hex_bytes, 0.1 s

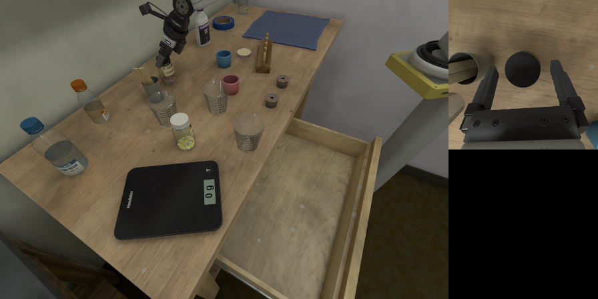R -212 344 655, -56 82 13, 24 0 97, 68. Camera 599, -4 79 62, 100 5 0

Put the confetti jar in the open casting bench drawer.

7FB7FD812800800800000
